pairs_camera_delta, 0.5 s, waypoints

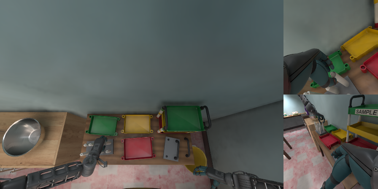R 381 535 719, -36 75 55, -71 -60 36, 96, tips 15 -12 123, 21 106 124, 4 106 125, -13 107 122. L -267 354 836, 0 36 93, -1 93 -36, 25, tips 15 -27 124, 24 -67 125, 6 -67 125, -10 -40 66. Base. Head 0 69. Camera 1078, 0 -36 -93

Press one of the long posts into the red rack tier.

R: position x=+0 y=+0 z=+0 thumb thumb_x=+0 thumb_y=+0 thumb_z=+0 index index_x=+0 index_y=+0 index_z=+0 middle middle_x=+0 middle_y=+0 middle_z=+0 ring ring_x=+0 ring_y=+0 ring_z=+0 | L: position x=+0 y=+0 z=+1 rotation rx=+0.0 ry=-0.1 rz=+0.0 grip=-10 thumb thumb_x=+0 thumb_y=-5 thumb_z=+0 index index_x=+0 index_y=+5 index_z=+0 middle middle_x=+0 middle_y=+5 middle_z=+0 ring ring_x=+0 ring_y=+0 ring_z=+0 | base forward=+0 left=+0 turn_left=+0.0 | head pan=-0.2 tilt=+0.0
